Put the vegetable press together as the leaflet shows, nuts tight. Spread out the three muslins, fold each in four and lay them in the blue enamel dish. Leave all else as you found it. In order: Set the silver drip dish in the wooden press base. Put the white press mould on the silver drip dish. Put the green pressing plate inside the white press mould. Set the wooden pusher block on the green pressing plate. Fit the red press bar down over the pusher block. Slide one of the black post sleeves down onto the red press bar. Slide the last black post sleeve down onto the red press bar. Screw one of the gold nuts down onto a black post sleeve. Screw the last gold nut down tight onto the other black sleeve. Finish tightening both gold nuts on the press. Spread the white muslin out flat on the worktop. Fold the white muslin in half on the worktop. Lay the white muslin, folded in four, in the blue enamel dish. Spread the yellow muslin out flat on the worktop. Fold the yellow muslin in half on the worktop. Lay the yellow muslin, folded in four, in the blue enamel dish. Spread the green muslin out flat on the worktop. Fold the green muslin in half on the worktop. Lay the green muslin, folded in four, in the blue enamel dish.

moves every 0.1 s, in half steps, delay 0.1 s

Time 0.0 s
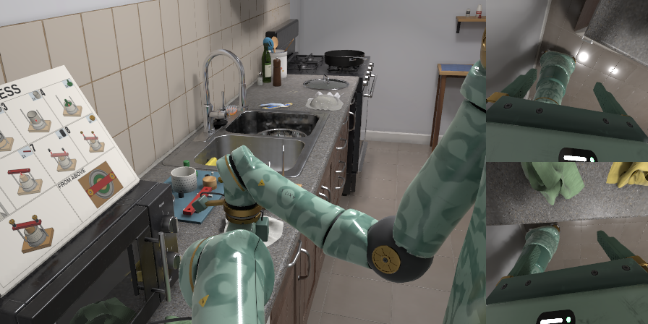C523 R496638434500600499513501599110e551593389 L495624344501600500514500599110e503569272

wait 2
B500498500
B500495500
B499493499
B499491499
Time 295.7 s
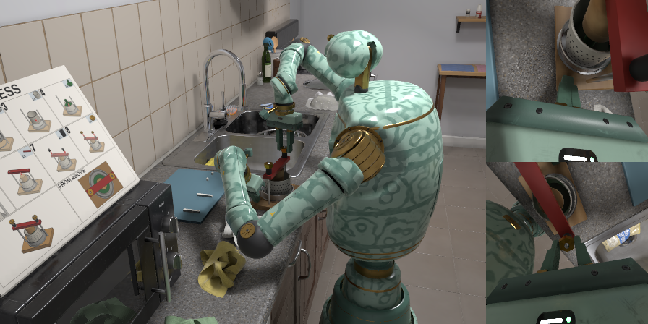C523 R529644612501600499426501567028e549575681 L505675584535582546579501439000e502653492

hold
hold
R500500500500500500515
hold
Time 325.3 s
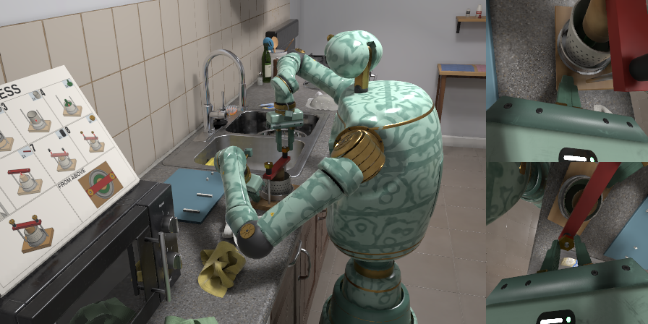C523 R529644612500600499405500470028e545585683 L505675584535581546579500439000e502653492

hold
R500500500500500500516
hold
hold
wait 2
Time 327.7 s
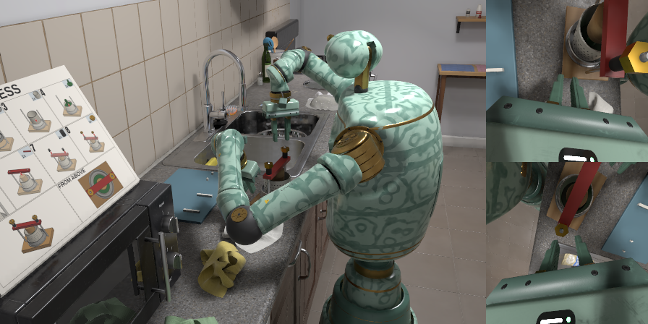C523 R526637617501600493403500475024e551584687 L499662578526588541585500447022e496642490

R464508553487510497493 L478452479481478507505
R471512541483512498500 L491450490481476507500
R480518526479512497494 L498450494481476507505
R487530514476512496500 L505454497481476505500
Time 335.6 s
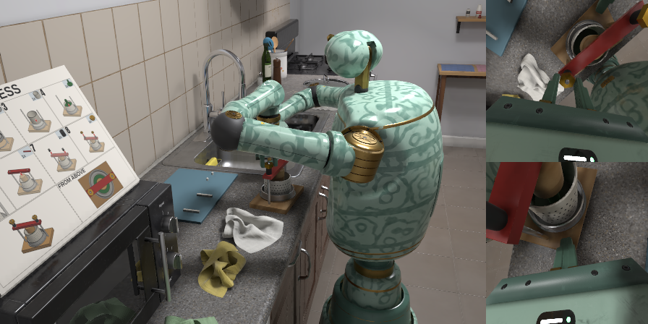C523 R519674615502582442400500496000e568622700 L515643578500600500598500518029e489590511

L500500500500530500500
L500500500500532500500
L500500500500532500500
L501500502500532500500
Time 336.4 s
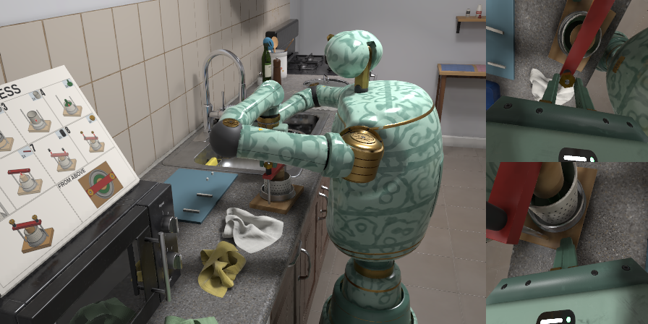C523 R519674615502582442400500496000e568622700 L515643578500600500597500475029e488595512

L500498500500532500500
L500498500498532501500
L500498500498532501500
L500498500500532500500
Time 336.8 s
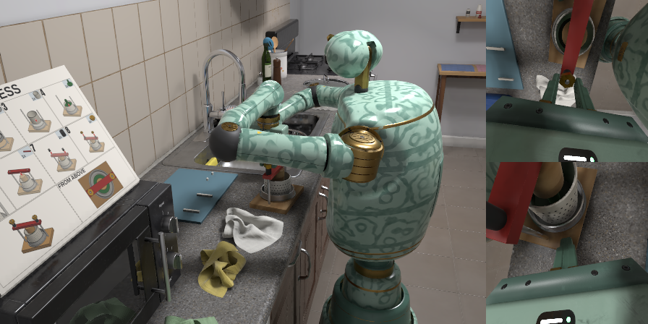C523 R519674615502582442400500496000e568622700 L514643578500600500588500453029e487598512

L500498500500532500500
L500498500500532500500
L500498500500534500500
L500498500500532500500
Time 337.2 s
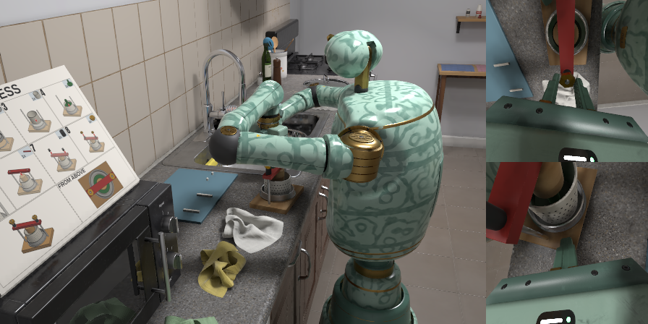C523 R519674615502582442400500496000e568622700 L514643578500600500575500434029e487600513

L500498500500524500500
L500498500500514500500
hold
hold
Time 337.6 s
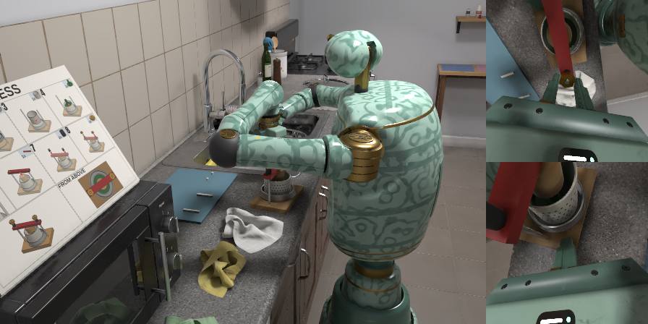C523 R519674615502582442400500496000e568622700 L514643578500600500565500424029e487602513

L502498499500504500500
L500498500500532500500
L501498502500562500500
L501498502498576501500
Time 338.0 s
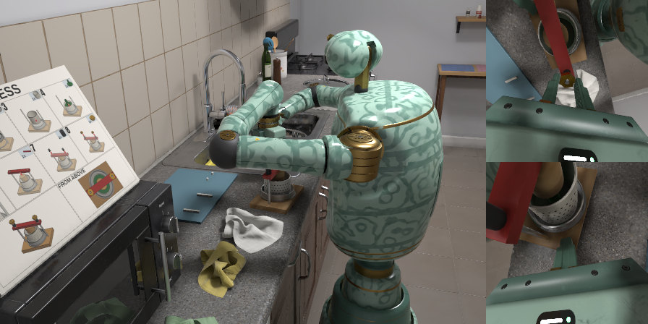C523 R519674615502582442400500496000e568622700 L514643578500600500552500415029e487603513

L501500502498580501504
L500500500499580498500
L498500501500580500500
R502514499 L500500500500578500504
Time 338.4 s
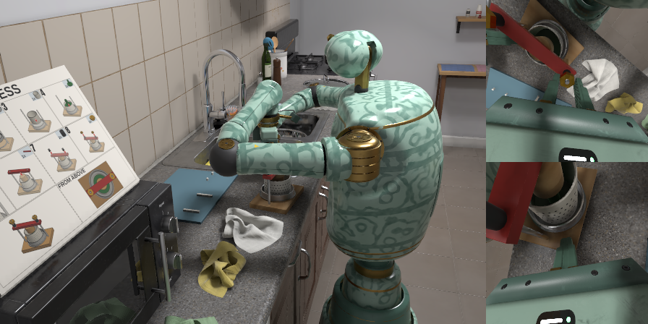C523 R519674615502582442400500496000e567622700 L514643579500600500496500400028e487609515

L501500502500578500500
L501500502498580501504
L500500500500580500500
R502512499 L500500500500578500500
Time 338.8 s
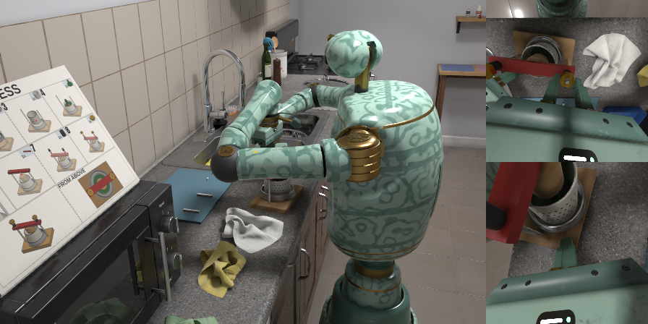C523 R519674615502582442400500496000e568622700 L514643579500600500442500418027e487614518

L500500500500580500500
L500500500500580500500
L500500500498580501500
L500500500498578501500
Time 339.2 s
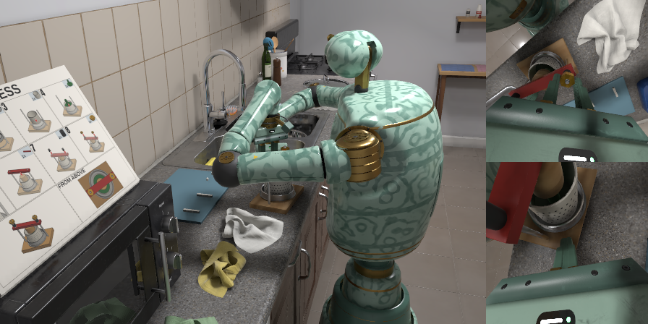C523 R519674615502582442400500496000e567622700 L514643579500600500404500470027e488619520

L500500500500578500500
R502514499 L500500500500580500500
L500500500500580500500
L500500500500580500500
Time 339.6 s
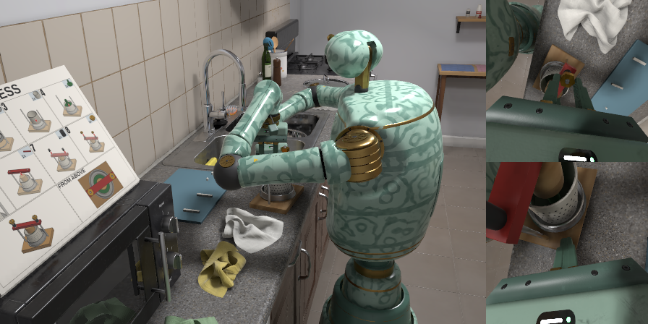C523 R519674615502582442400500496000e568622700 L515643579500600500402500520027e488621521

L500500500498580501500
L500500500498580501500
L500500500500580500500
L500500500500580500500
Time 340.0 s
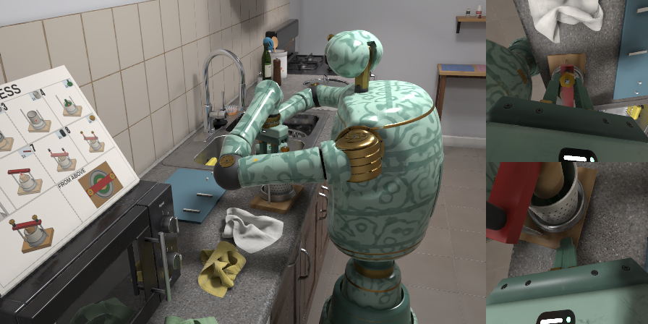C523 R519674615502582442400500496000e568622700 L515643579500600500434500575027e488622521

L500500500500576500500
L500500500500548500500
L498500501500520500500
hold
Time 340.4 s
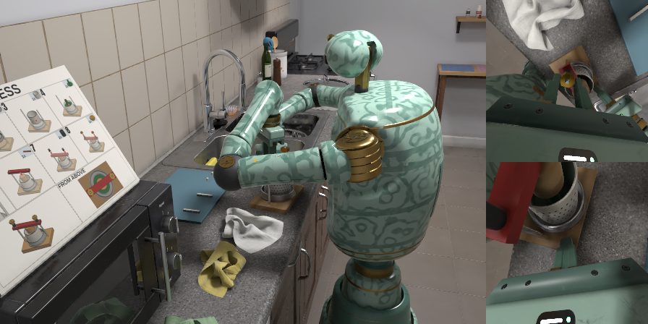C523 R519674615502582442400500496000e568622700 L515643579500600500464500593027e488622521

hold
L498500501500500500518
hold
hold
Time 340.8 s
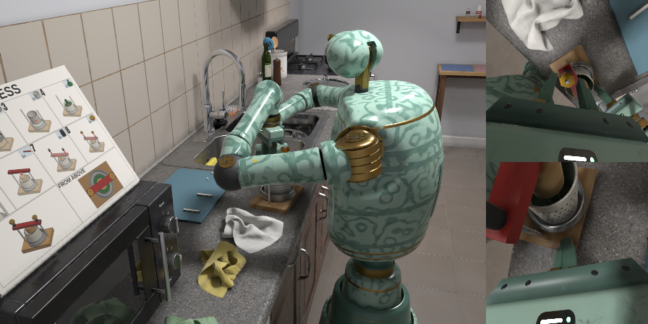C523 R519674615502582442400500496000e568622700 L515643579500600500464500593045e488622521

hold
hold
L500500500500474500500
L500500500500426500500
L499500498500390500500
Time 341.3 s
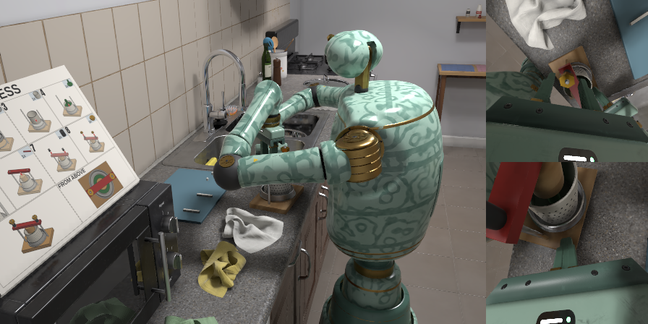C523 R519674615502582442400500496000e568622700 L515643579500600500451500587045e488621521

L498500499502380499500
L498500501502380499500
L498500501502378499500
L498498501502380499500
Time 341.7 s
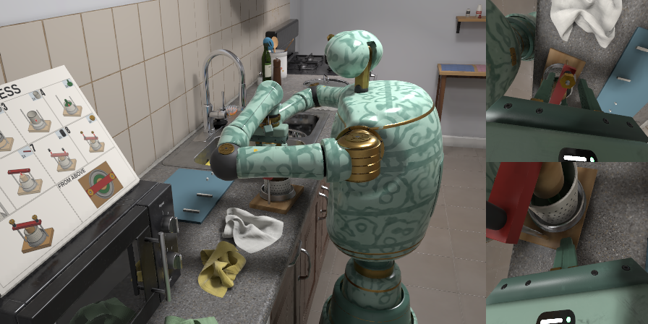C523 R519674615502582442400500496000e568622700 L515643579500600500402500517045e487612517

L498498499502380499500
L500500500500380500500
L500500500500378500500
L498498501502378499500
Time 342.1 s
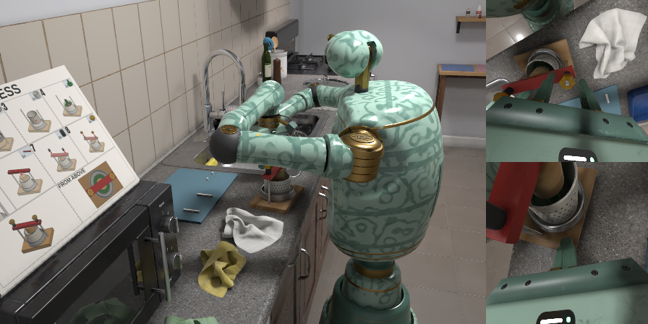C523 R519674615502582442400500496000e568622700 L515644579500600500425499434045e487600513

L498498499502380499500
L500500500502382499500
L500500500500380500500
L498498501500406500500
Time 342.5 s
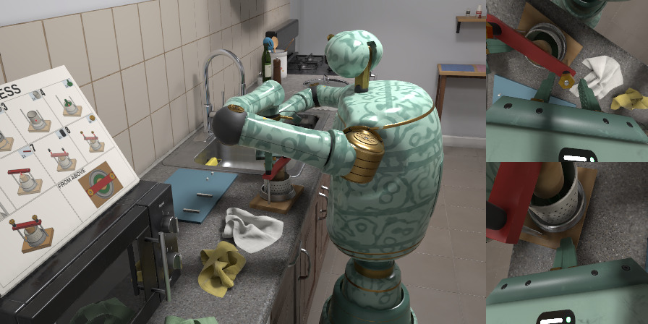C523 R519674615502582442400500496000e568622700 L515643579500600500505500400045e490587511

L498498501500454500500
L500500500500488500500
hold
hold
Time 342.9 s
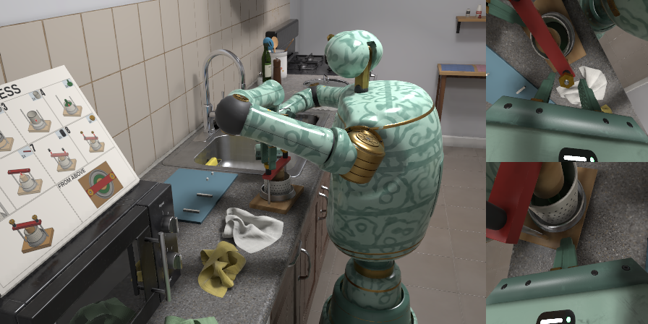C523 R519674615502582442400500496000e568622700 L515643579500600500536500407045e492580511

hold
L498500501500502500493
hold
L500500500500500500493
hold
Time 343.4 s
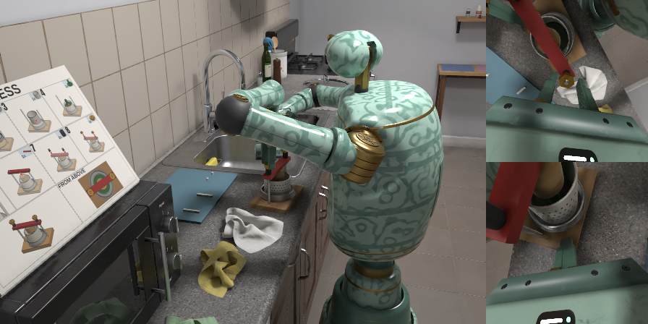C523 R519674615502582442400500496000e568622700 L515643579500600500536500407032e492580511

L500500500500500500493
hold
L500500500500500500493
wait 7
L498500501500518500500
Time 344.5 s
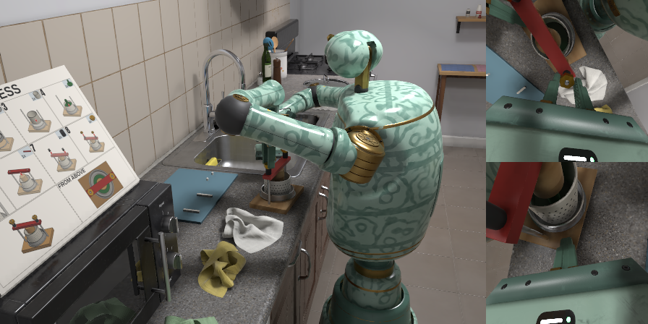C523 R519674615502582442400500496000e568622700 L515643579499600500536500407027e492580511

L500500500499550498500
L500500500499574498500
L500500500500570500500
L500500500500550500504
